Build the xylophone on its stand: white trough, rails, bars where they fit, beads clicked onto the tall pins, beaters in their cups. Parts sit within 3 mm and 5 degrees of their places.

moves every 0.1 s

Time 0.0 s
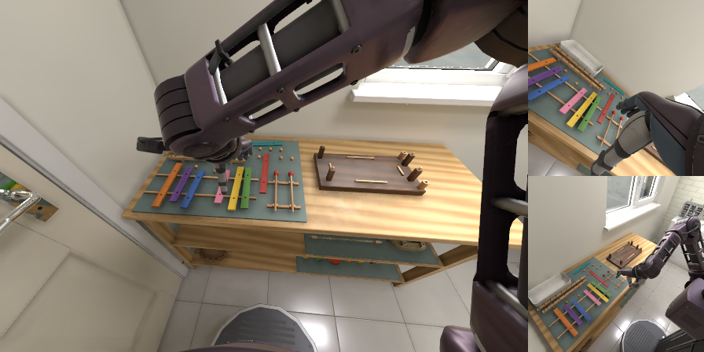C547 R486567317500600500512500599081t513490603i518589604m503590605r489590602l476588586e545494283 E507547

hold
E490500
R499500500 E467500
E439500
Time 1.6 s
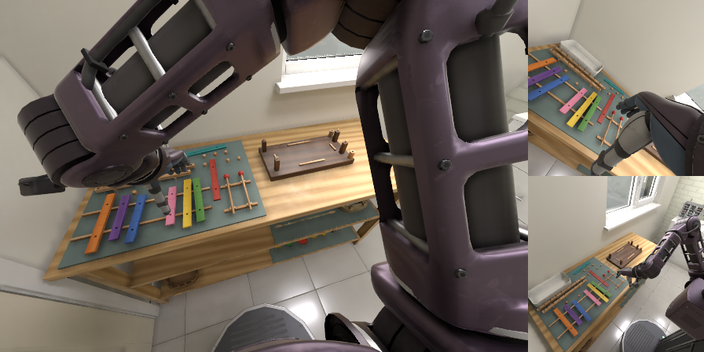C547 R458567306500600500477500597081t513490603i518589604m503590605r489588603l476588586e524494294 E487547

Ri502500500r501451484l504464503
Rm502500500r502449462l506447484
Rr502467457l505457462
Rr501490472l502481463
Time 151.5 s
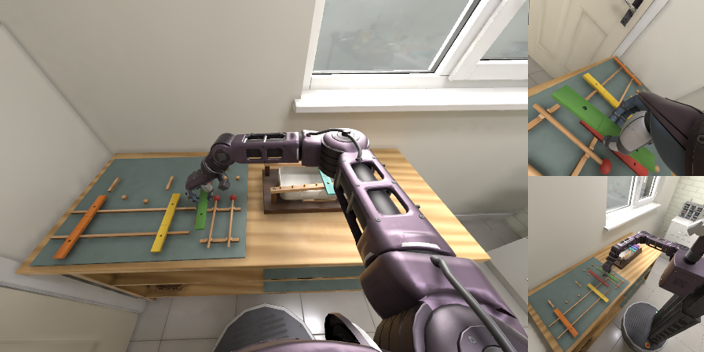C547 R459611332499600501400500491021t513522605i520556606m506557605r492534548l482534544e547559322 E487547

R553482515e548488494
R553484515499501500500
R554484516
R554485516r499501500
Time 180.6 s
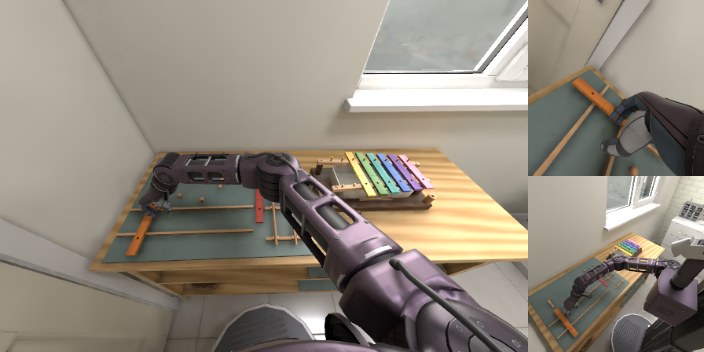C547 R424620324500600500400500497034t513516605i520563605m505562605r491534556l482533550e515568314 E487547

B509548500
B507536500
B505524500
hold
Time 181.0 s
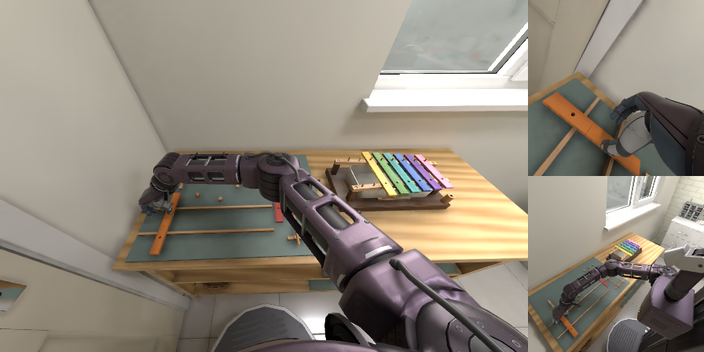C547 R424620324501600500400501497034t513516605i520563605m505562605r491534556l482533550e514568315 E487547

hold
hold
hold
hold
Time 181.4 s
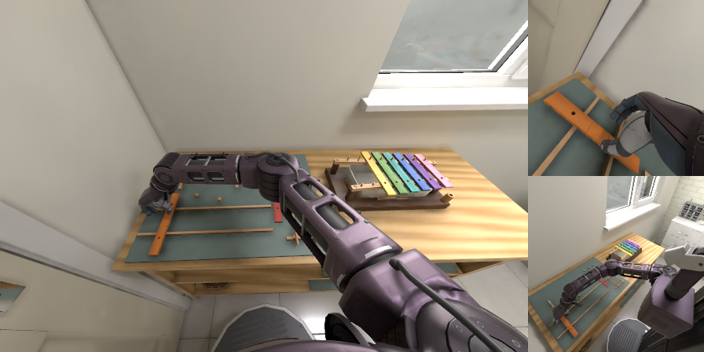C547 R424619324500600500400500497034t513516605i520563605m505562605r491534556l482533550e511568314 E487547

hold
hold
hold
hold
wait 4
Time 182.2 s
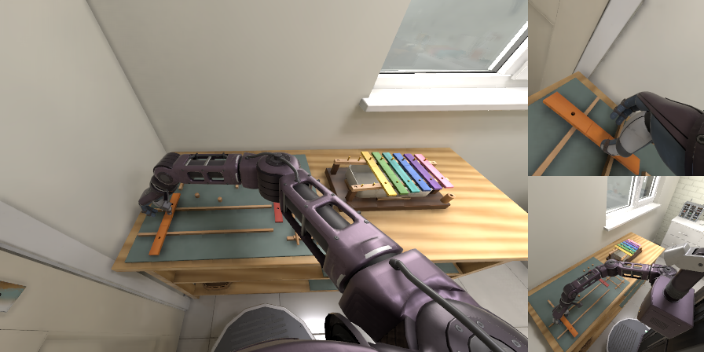C547 R424620324500600500400500497034t513516605i520563605m505562605r491534556l482533550e512568314 E487547

R500506498
R499513498
R499520497
R499521498
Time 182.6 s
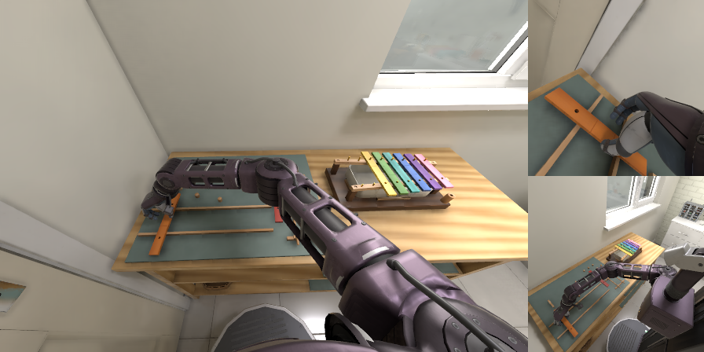C547 R423625323500600500400500497034t513516605i520563605m505562605r491534556l482533550e511571313 E487547

R500518498
R500512499
R500506499
hold
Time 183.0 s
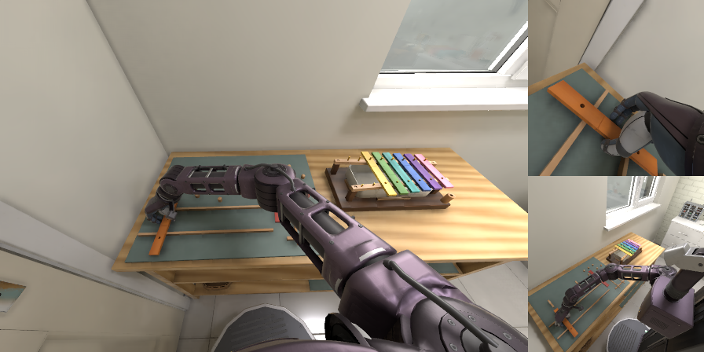C547 R423629323500600500400500497034t513516605i520563605m505562605r491534556l482533550e510574312 E487547

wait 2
R500500499t500507500i500495500m500495500
R500501499
Ri500495500m500495500
Rt500506500i500495500m500495500
Rt500500499i500495500m500499500
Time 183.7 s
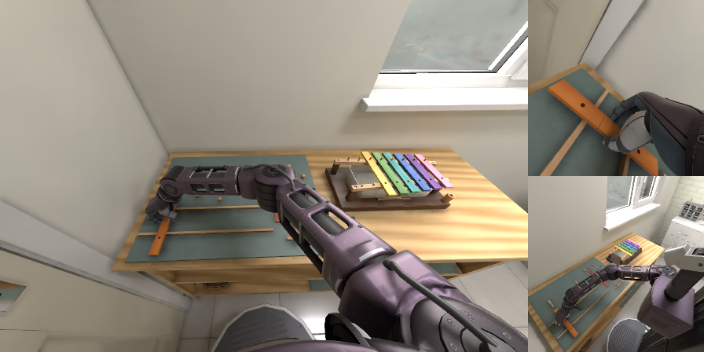C547 R423630323500600500400500497023t513521605i520557606m505557606r491534556l482533550e510575312 E487547

R500498499t500506498i499498499m500497499r500500499
R500492499t501511497i499496499m500495498r500500498l500500498
R501484500t502517495i499495498m500494497r500500497l501500498
R505476502t501515496
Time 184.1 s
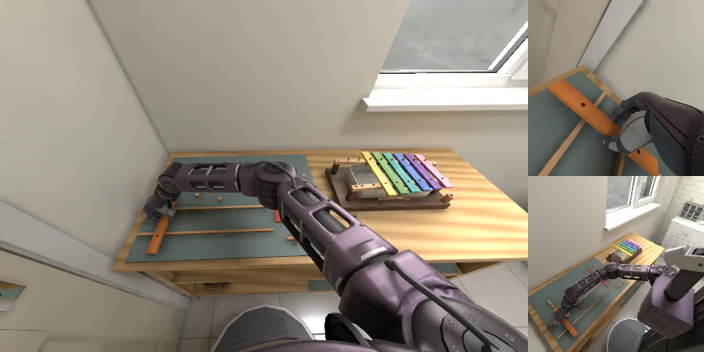C547 R424626323500600500400500497021t513523604i520557605m505557605r491534553l482533548e511573313 E487547

R511472504500499500500i499493498m500493497r500500498l501501498
R525469511500498500500r500500498e525481515
R539470517500496500500r500500498l500500498
R549473522500496500500
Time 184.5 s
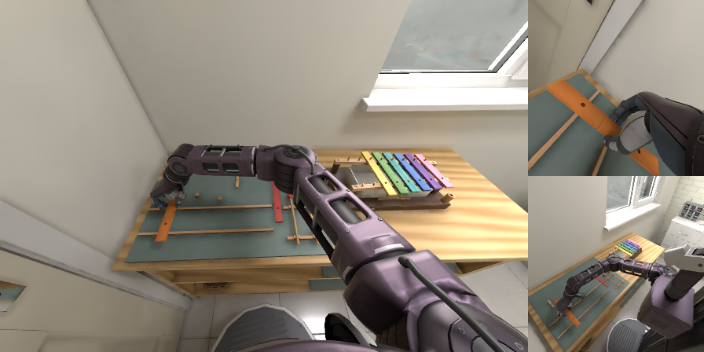C547 R435614328500600501400500494021t513523604i520557605m506557605r492534551l482533546e520567318 E487547

R553476524500495500500m499493498r500500498l500500498
R554479525499495500500
R554480525499495500500e546492505
R554482524500495499500r500501498l500501498e542490503
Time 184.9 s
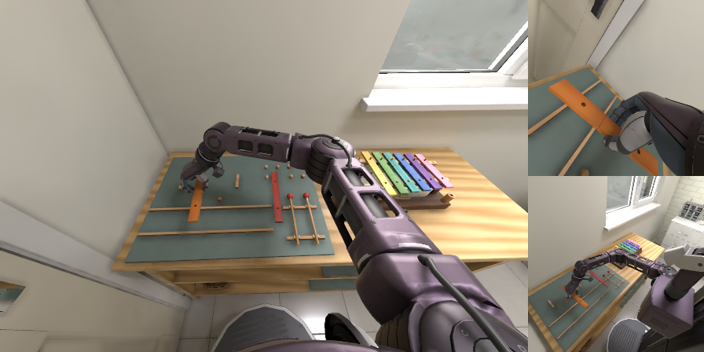C547 R455606338499600500401499488021t513523604i520557605m505557605r492534550l482533545e539564322 E487547

R554483524500495499500
R555485524500495499500
R556486526499495500500
R555488526500495500500r500501499l500501500
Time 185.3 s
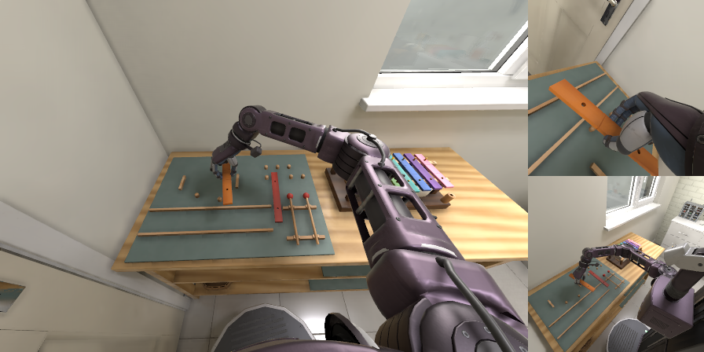C547 R477600348499600500402499481021t513523604i520557605m505557605r492535548l482534543e554561321 E487547

R555490525500495499500e528493495
R553492524500495499500e525487495
R550494523500496499500e520484496
R542497519500497500500e515486497
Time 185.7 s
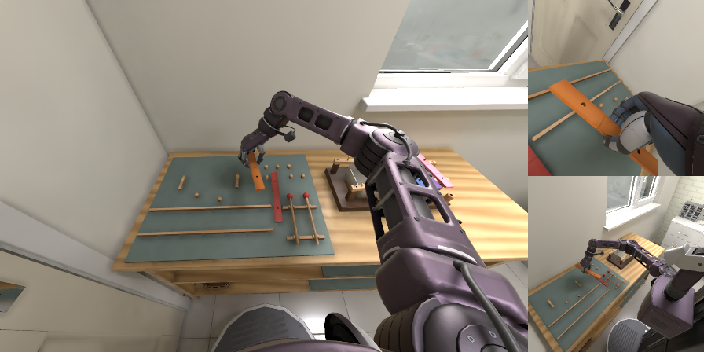C547 R497598358500600500403500475021t513523604i520557605m505557605r492535547l482535543e564558319 E487547

R533500515500497500500e510486498
R521504509
R512505505500499499500
R505503501
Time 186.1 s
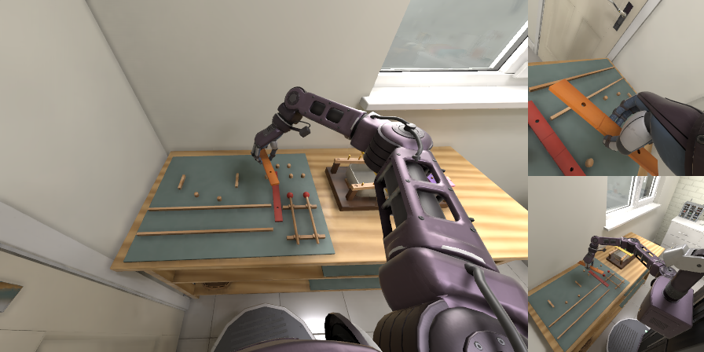C547 R505598362500600500404500473021t513523604i520557605m505557605r492535547l482535543e567554318 E487547

hold
R499500499
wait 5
R498499498
hold
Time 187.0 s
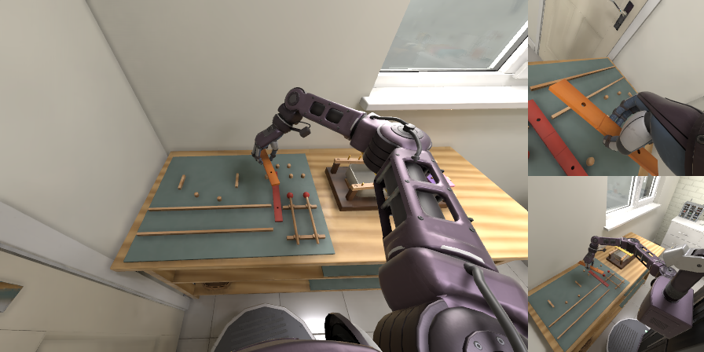C547 R505598362500600500404500473021t513523604i520557605m505557605r492535547l482535543e567554318 E487547

R499499499
hold
hold
B500497498
B499488492
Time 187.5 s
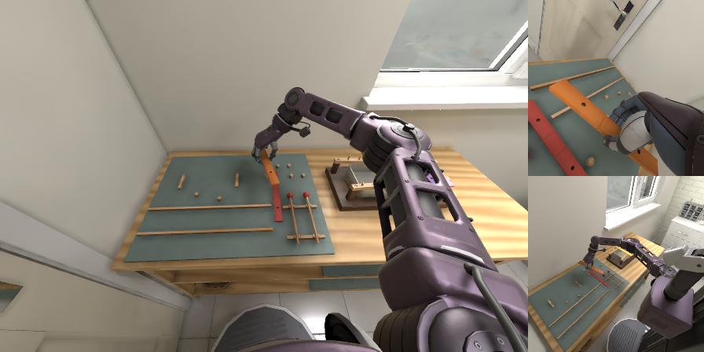C547 R505598362500600500404500473021t513523604i520557605m505557605r492535547l482535543e567554318 E487547

B498476484
B497463475
B495453468
B494446463
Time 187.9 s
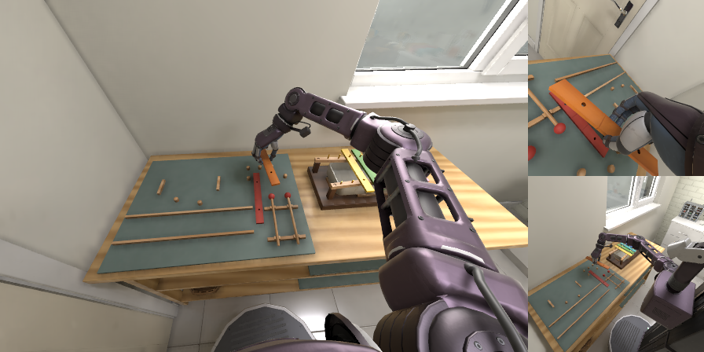C547 R506598362500600500404500473021t513523604i520557605m505557605r492535547l482535543e568554318 E487547

B494442460
B494440459
B494442460
B494448464
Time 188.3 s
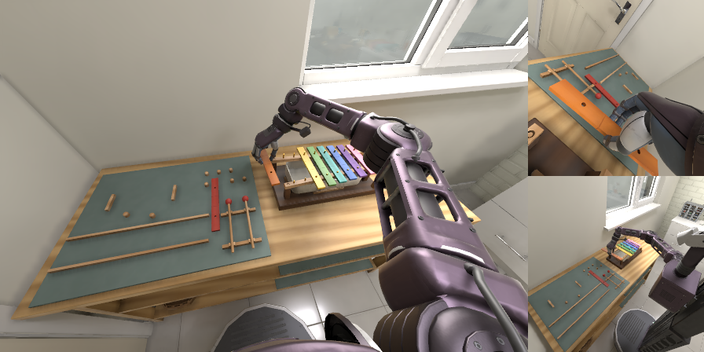C547 R505598362500600500404500473021t513523604i520557605m505557605r492535547l482535543e567554318 E487547

B495456470
B497467478
B499480486
hold
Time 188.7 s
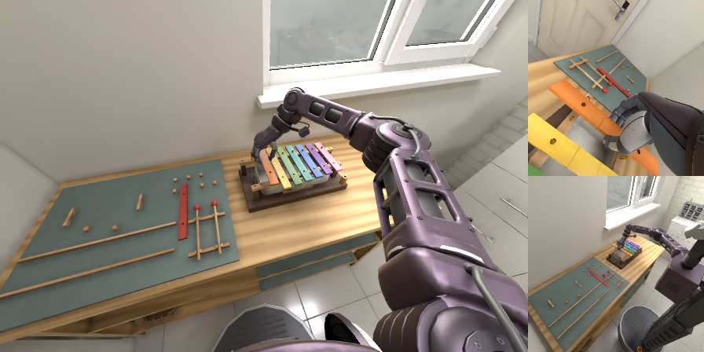C547 R504598362500600500404500473021t513523604i520557605m505557605r492535547l482535543e565554319 E487547

hold
hold
hold
hold
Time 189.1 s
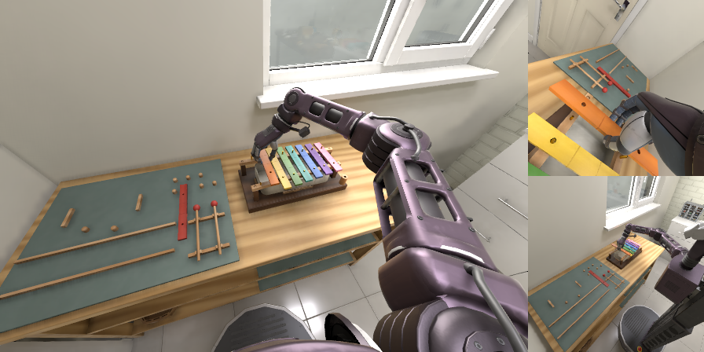C547 R505598362500600500404500473021t513523604i520557605m505557605r492535547l482535543e567554318 E487547

hold
hold
hold
hold
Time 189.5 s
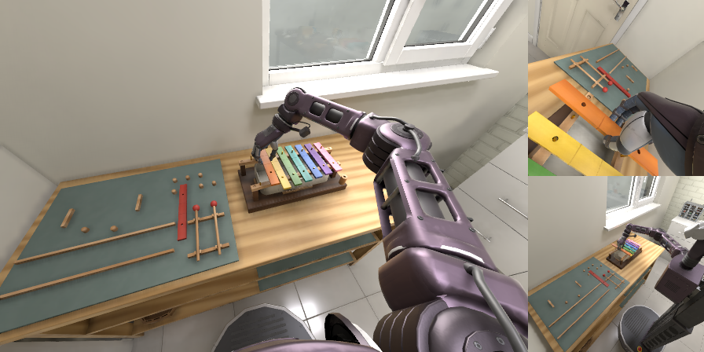C547 R505598362500600500404500473021t513523604i520557605m505557605r492535547l482535543e567554318 E487547

hold
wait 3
R500504499502500501500t500513497m500492497r500501499
R501508499504499501500
R501513498505499501500
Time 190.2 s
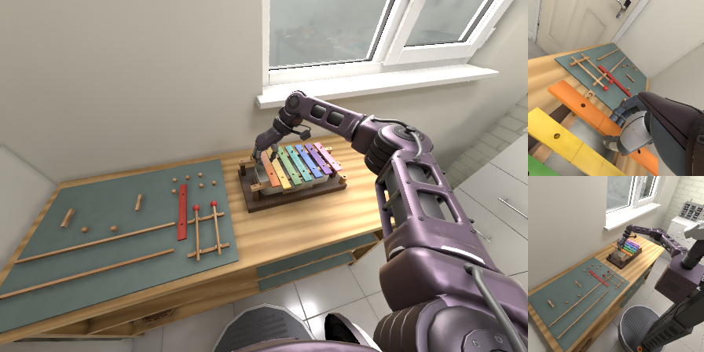C547 R506601362499600503404500472021t512522605i520556605m505557605r492536547l482535543e568555318 E487547

R501513499505499501500
R500512499503500501500
R500508499
R499504499
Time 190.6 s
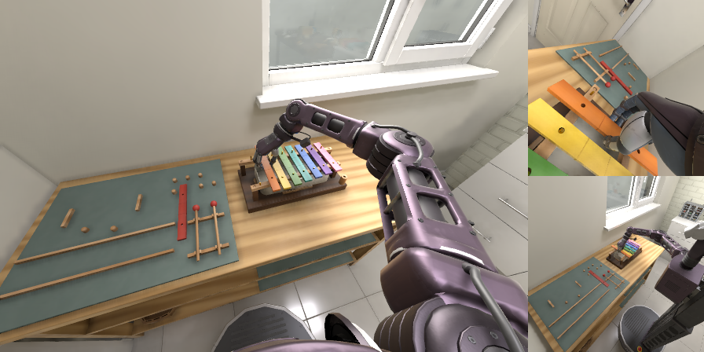C547 R506605362498600506404500472021t512522605i520556605m505557605r492536547l482535543e570557317 E487547

hold
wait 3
Rt502514496
hold
hold
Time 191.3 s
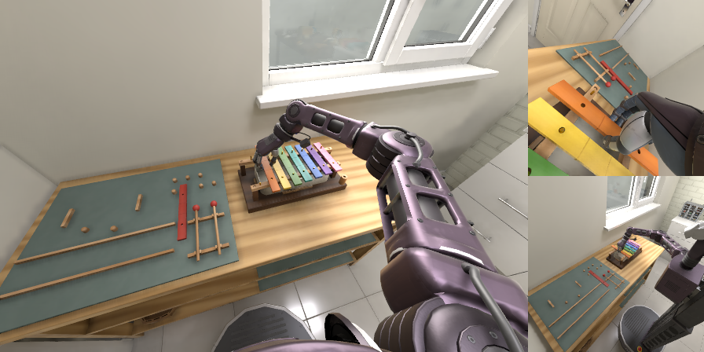C547 R506605362498600506404500472021t512523605i520556605m505557605r492536547l482535543e570558317 E487547

R499501499499500500500
R499503499498500499500
R499505499497500499500
R499506499497500499500
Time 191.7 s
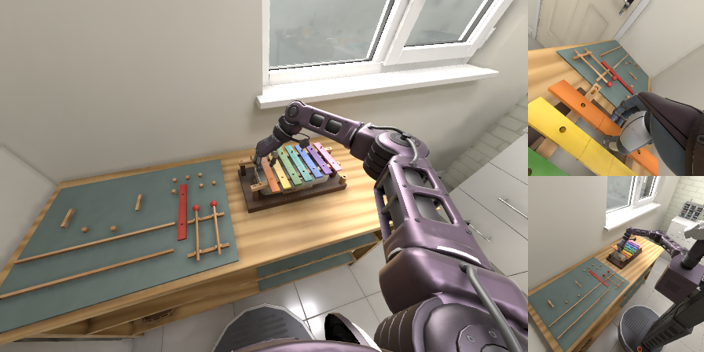C547 R506607362499600504404500472021t513523605i520556605m505556605r492536547l482535543e568558318 E487547

R499505499497500499500
R499504500497500499500
hold
hold
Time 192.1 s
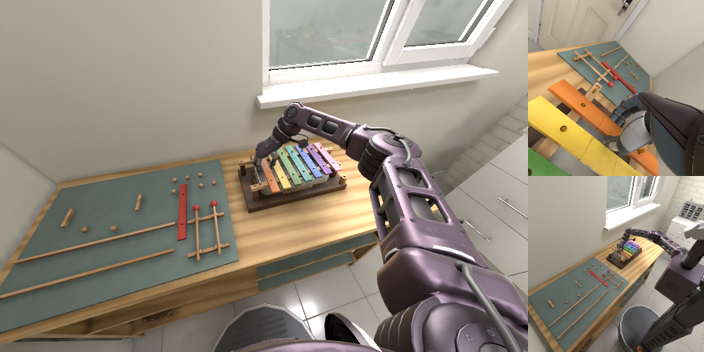C547 R506608362499600500404500472021t513523605i520556605m505556605r492536547l482535543e566559318 E487547

hold
R499500498t501507499i500497499m500496499
R498500498t500499500i500499500m500499500
Rt500498500i500502500m500502500
R498498499t500496500i500505500m500505500
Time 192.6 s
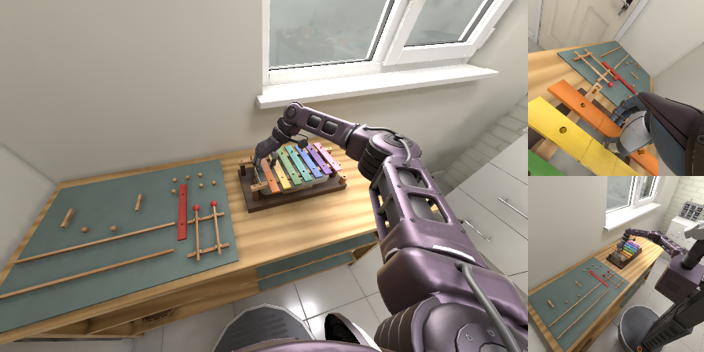C547 R505608362500600500404500472025t512520605i520557605m505558605r492536547l482535543e566559318 E487547

R498493499t500497500i500505500m500505500
R496486498t500497500i500503500
R488482494r500500501l500500501
R477483490r500497503l501498504
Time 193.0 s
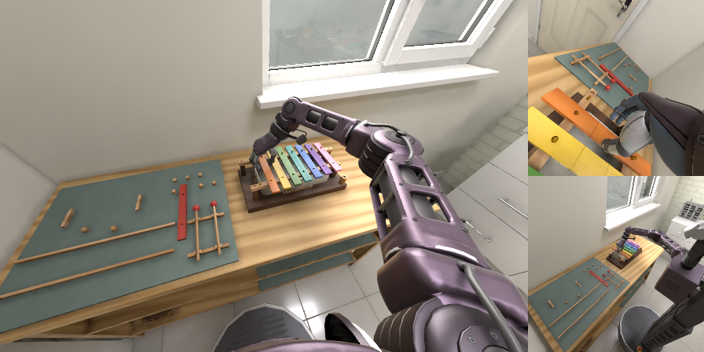C547 R503603361500600500404500472032t512517605i520561605m505562605r492536547l481535543e566557319 E487547

R462489485500500501500i500501500r500499504l500499503e486491505
R451496482r500498504l501498504
R445502480499500502500r500500505l500499503
R444506479l500499503
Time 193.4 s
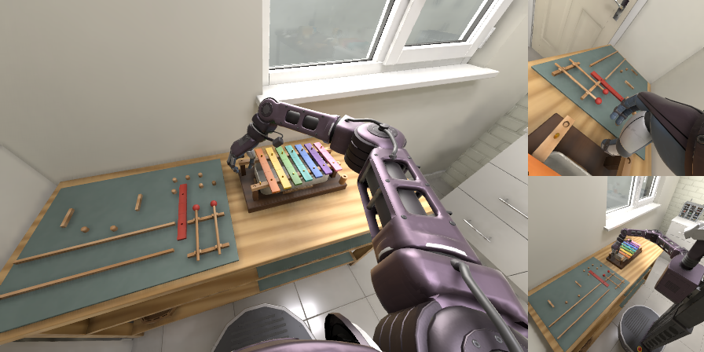C547 R484602354498600499404498472033t512517605i520562605m505562605r492534553l482533548e558555321 E487547

R445509479
R445511479500500501500r500500502e465505503
R446512479500500502500l501500501e463506502
R446513479500500502500e461507500
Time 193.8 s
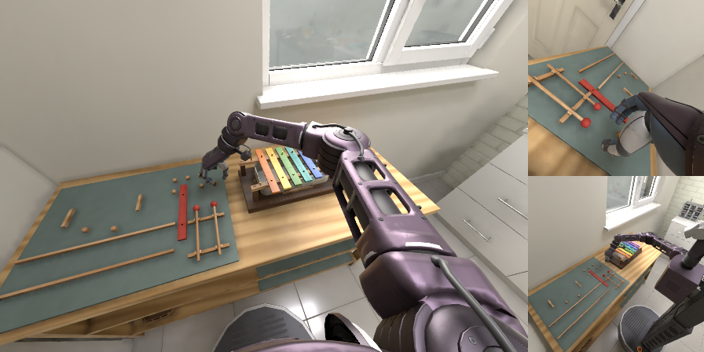C547 R463607346497600499404497472033t512517605i520562605m505562605r492534555l482533550e544558322 E487547

R446515479500500502500e458509498
R447517480e456510495
R450519481500500502500e458512492
R455519482
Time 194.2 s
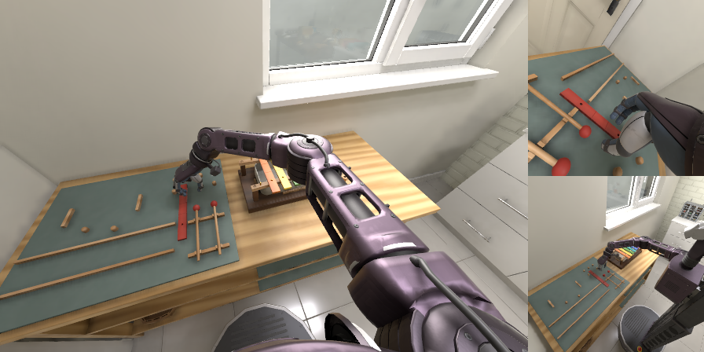C547 R443614339495600498404495472033t512517605i520562605m505562605r492534555l482533550e527562320 E487547

R463518485
R472516489
R483514493500500501500
R491510496
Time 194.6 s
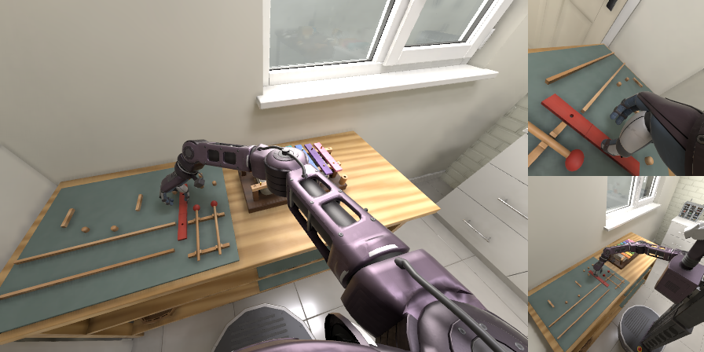C547 R433620335494600498404494472033t512517605i520562605m505562605r492534555l482533550e516567317 E487547

R497505498
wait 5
R500500499
hold
hold
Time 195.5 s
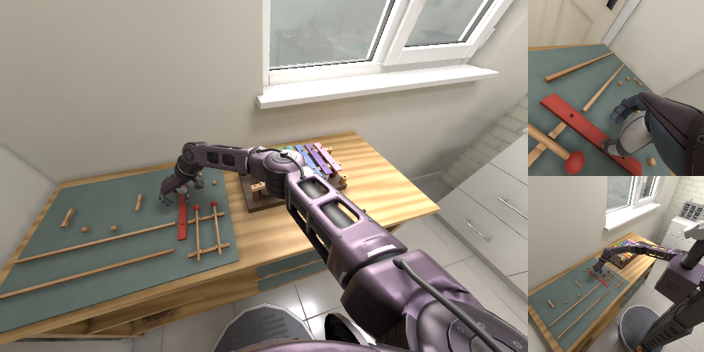C547 R433621335494600498404493472033t512517605i520562605m505562605r492534555l482533550e515568316 E487547

hold
R500506499501501499500
R499513499501501497500
R499521499501501497500
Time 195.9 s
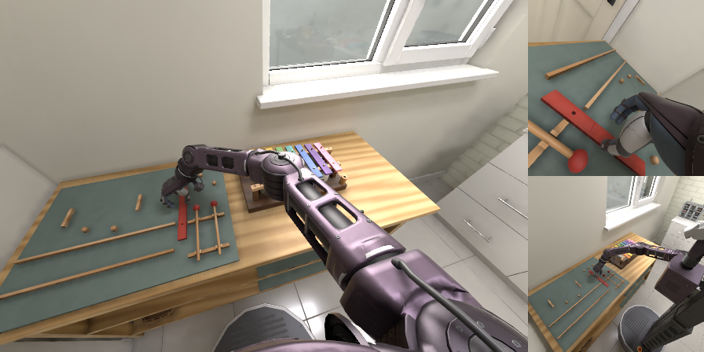C547 R432624335496600499404496473033t512517605i520562605m505562605r492534555l482533550e514569315 E487547

R499522499501500497500
R500519499
R500512499
R500506499
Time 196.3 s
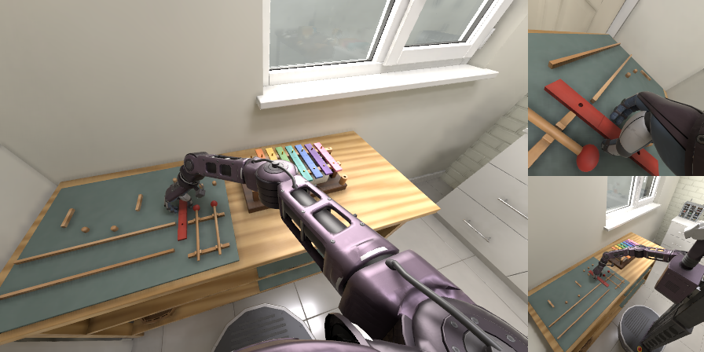C547 R433631335498600499404498473033t512517605i520562605m505562605r492534555l482533550e511573313 E487547

hold
hold
Rt500506500i500496500m500495500
hold
R500500499i500495500m500495500
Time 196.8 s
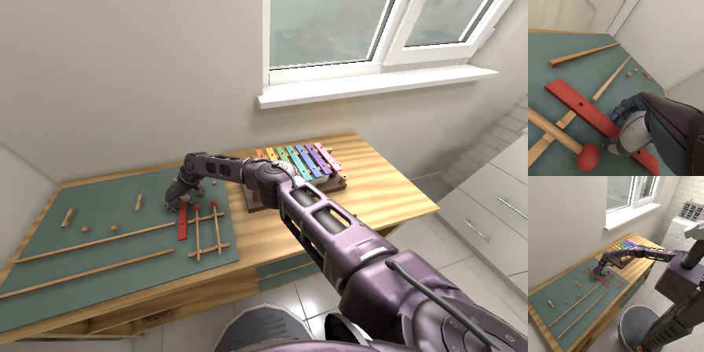C547 R432631336498600499404498473027t513519605i520560605m505559605r492534555l482533550e511573313 E487547

Rt500506500i500495500m500495500
R499500499t500503500m500499500
Rt500501499
Rt501507498m500497499
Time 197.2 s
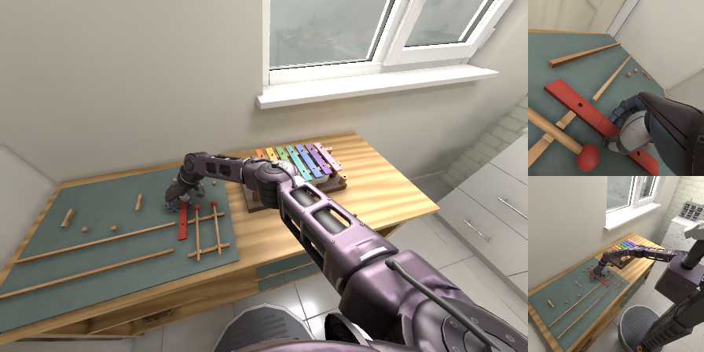C547 R432631336498600499404498473024t512520605i520556605m505557606r492534555l482533550e511573313 E487547

Rt501513497i499497499m500494498r500500498l500500498
Rt501516495i499495498m500493497
Rt501515496i499494498r500500497
Rm499493497l501500498
Rr500500498
R500498499r500500498l501500498
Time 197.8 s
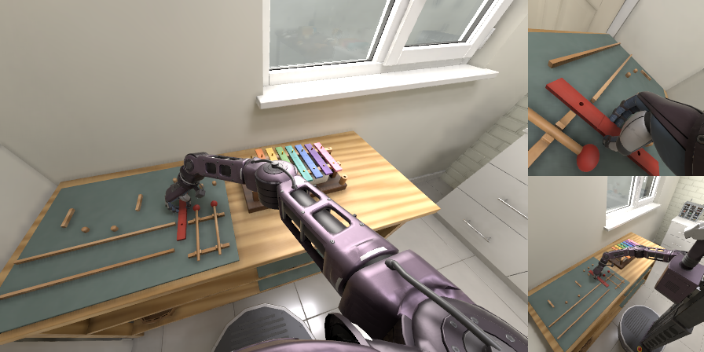C547 R432631335498600499404498473021t513522604i520556605m505556605r492534552l483533547e511573313 E487547

R500493499
R500485499r500500498l500500498
R503477500e508483508
R507472502r499500498l500500498
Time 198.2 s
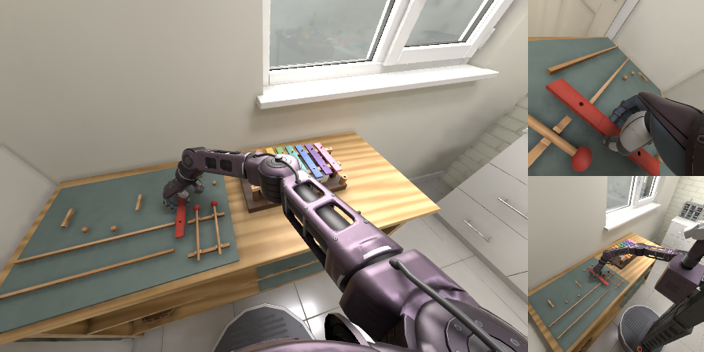C547 R433625336498600500404498473021t513522604i520556605m505556605r492534550l483533545e513570315 E487547

R519468507
R531467511
R542469515m500493498r500501499l500501499
R547471517500500499500e543480512
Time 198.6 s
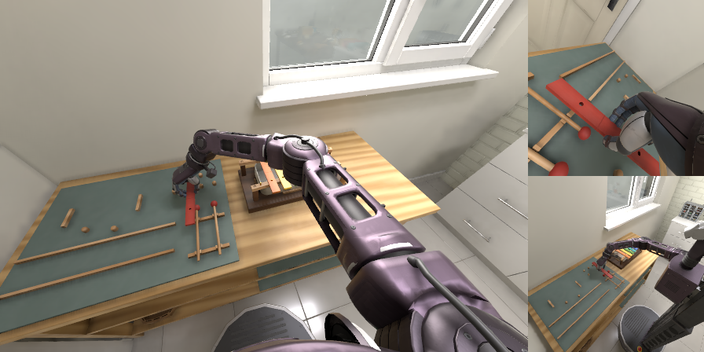C547 R446613340498600500404498473021t513522604i520556605m505556605r492534548l482533544e525562320 E487547

R549474517
R550476518
R550479518500500499500t500514496i499493498r500501499l500501500
R551481519
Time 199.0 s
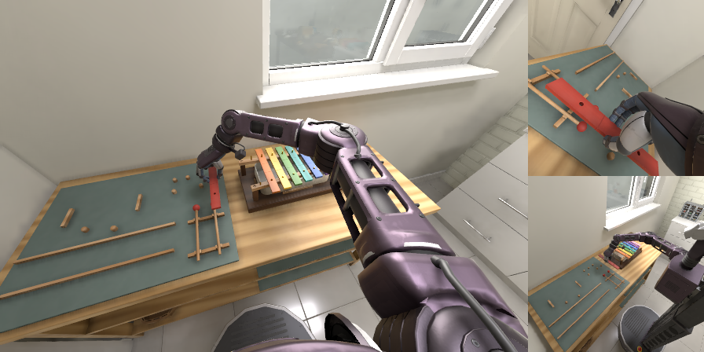C547 R465604348499600500404499473021t512522604i520556605m505556605r492535548l482534543e542556322 E487547

R551482518e536489499
R551484518
R548487517500500499500
R545490516
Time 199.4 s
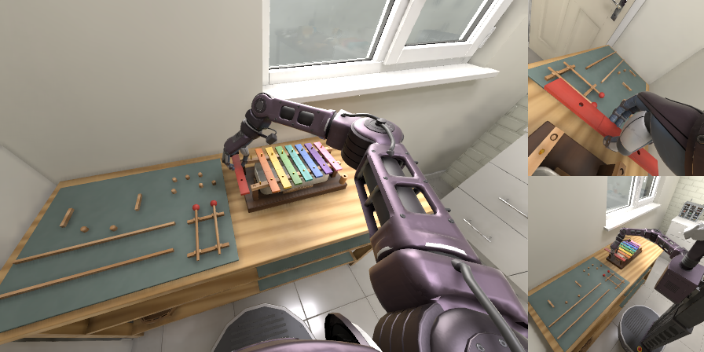C547 R485598355499600500404499473021t512522604i520556605m505556605r492535547l482535543e556553321 E487547

R537495514
R529500511
R518504506500500499500
R509505503
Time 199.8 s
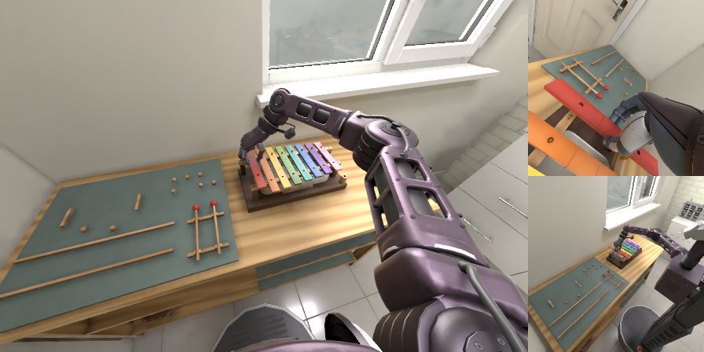C547 R495598359500600500404500473021t512522604i520556605m505556605r492535547l482535543e562554320 E487547

R503504500
hold
hold
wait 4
R500502499502500501500
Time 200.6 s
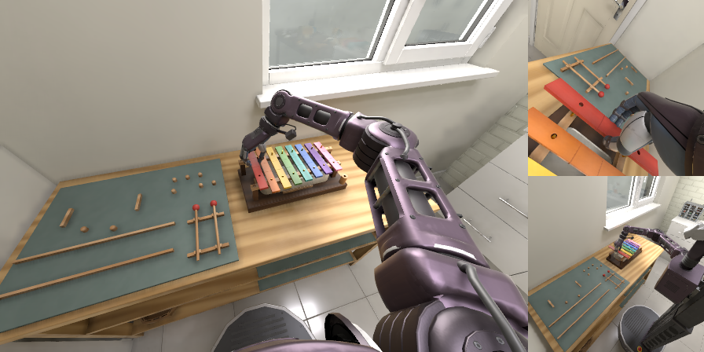C547 R496599359500600500404500473021t512522604i520556605m505556605r492535547l482535543e562554320 E487547

R500505498504501502500t502513497m500492497r500501499l500501499
R501509498505501502500e510502497
R500510498505501502500
R500509499
